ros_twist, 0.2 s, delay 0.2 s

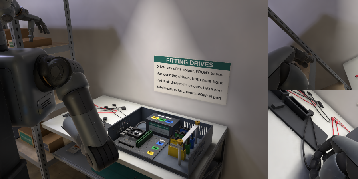R 363 -188 5, 0 -1 -100, 92 -38 0, 0, tips 18 37 107, 24 51 110, 6 44 68, -13 42 61. L 492 124 528, 26 0 -97, -95 20 -25, 96, tips 17 13 122, 29 -106 123, 6 -107 125, -18 -107 121. Base. Camera -598 -574 636, 93 17 -34, 16 -99 -3

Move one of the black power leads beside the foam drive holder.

right_twist: {linear: {x: 0.000, y: 0.001, z: 0.013}, angular: {x: 0.00, y: 0.00, z: 0.00}}
right_gripper: {position: 0.002}
right_thumb: {thumb_x: -0.005, thumb_y: -0.035, thumb_z: 0.005}
right_index: {index_x: 0.005, index_y: 0.056, index_z: 0.004}
right_middle: {middle_x: 0.000, middle_y: 0.000, middle_z: 0.026}
right_ring: {ring_x: 0.000, ring_y: -0.001, ring_z: 0.021}
left_twist: {linear: {x: 0.000, y: 0.000, z: 0.000}, angular: {x: 0.00, y: 0.00, z: 0.00}}
left_gripper: {position: 0.096}
left_thumb: {thumb_x: 0.000, thumb_y: 0.000, thumb_z: 0.000}
left_index: {index_x: 0.000, index_y: 0.000, index_z: 0.000}
left_middle: {middle_x: 0.000, middle_y: 0.000, middle_z: 0.000}
left_ring: {ring_x: 0.000, ring_y: 0.000, ring_z: 0.000}
cmd_vel: {linear: {x: 0.000, y: 0.000}, angular: {z: 0.00}}
